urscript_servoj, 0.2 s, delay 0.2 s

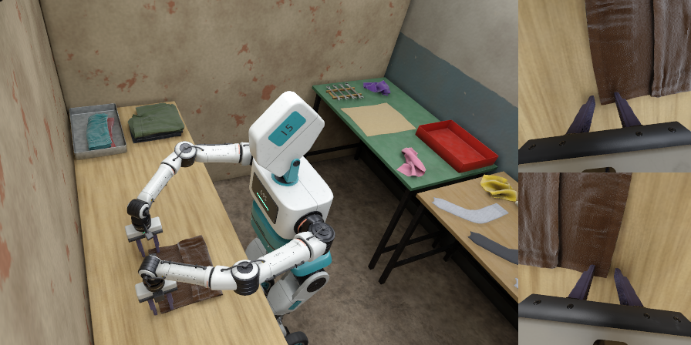R joints 95 17 -107 61 -74 83 -46, 558 -131 815, -10 0 -100, 99 -5 -10, 47. L joints 92 13 -102 51 102 -87 -56, 579 130 815, -10 1 -99, -99 5 10, 47. Torso joints 280. Base. Camera 717 875 2134, -39 -64 -66, -89 43 11
servoj([1.6601, 0.3002, -1.8691, 1.0640, -1.2908, 1.4483, -0.8021]) # right
rq_move(162) # right
servoj([1.6037, 0.2282, -1.7838, 0.8903, 1.7822, -1.5171, -0.9821]) # left
rq_move(162) # left
set_torso([0.280])
set_base([0.000, 0.000, 0.0000])

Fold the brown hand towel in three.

servoj([1.6571, 0.3013, -1.8711, 1.0674, -1.2909, 1.4451, -0.8003]) # right
rq_move(173) # right
servoj([1.5987, 0.2250, -1.7847, 0.8834, 1.7821, -1.5156, -0.9857]) # left
rq_move(177) # left
set_base([0.000, 0.000, -0.0003])
